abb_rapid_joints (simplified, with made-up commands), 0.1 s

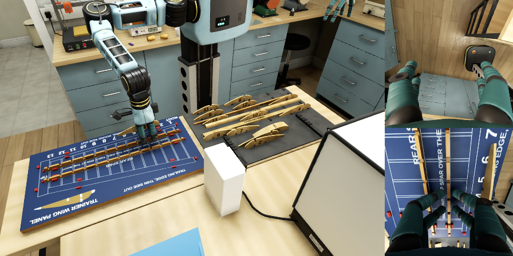R joints 74 105 -93 109 -93 71 15, 316 -520 909, 0 -1 -100, -98 20 0, 12, tips 19 -14 131, 19 14 131, -19 14 131, -19 -14 131. L joints 57 115 -46 111 -73 97 -87, 303 505 1111, 0 0 -100, 0 -100 0, 112, tips 19 66 131, 19 -66 131, -19 -66 131, -19 66 131. Torso joints 729. Base. Camera 931 -715 1482, -64 40 -66, 55 83 -3
T_ROB_R: MoveAbsJ [74.3,105.3,-93.2,108.7,-92.6,71.3,15.5], v10, fine, tool0;
T_ROB_R: g_MoveTo 12.0;
T_ROB_R: Set_thumb [18.6,-14.0,130.6];
T_ROB_R: Set_index [18.6,14.2,130.8];
T_ROB_R: Set_middle [-18.6,13.7,130.8];
T_ROB_R: Set_ring [-18.6,-13.7,130.6];
T_ROB_L: MoveAbsJ [56.5,114.8,-46.1,111.3,-72.7,96.9,-87.2], v10, fine, tool0;
T_ROB_L: g_MoveTo 111.7;
T_ROB_L: Set_thumb [18.6,66.1,131.0];
T_ROB_L: Set_index [18.6,-66.2,131.0];
T_ROB_L: Set_middle [-18.6,-66.2,131.0];
T_ROB_L: Set_ring [-18.6,66.2,131.0];
Set_torso [729.3];
Set_base [0.0,0.0,0.0];

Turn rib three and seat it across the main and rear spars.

T_ROB_R: MoveAbsJ [75.3,106.7,-90.0,110.0,-91.4,75.4,15.1], v150, fine, tool0;
T_ROB_R: g_MoveTo 11.9;
T_ROB_R: Set_thumb [18.6,-14.1,130.6];
T_ROB_R: Set_index [18.6,14.5,130.7];
T_ROB_R: Set_middle [-18.6,13.8,130.7];
T_ROB_R: Set_ring [-18.6,-14.1,130.6];
Set_base [-0.2,-0.2,0.0];
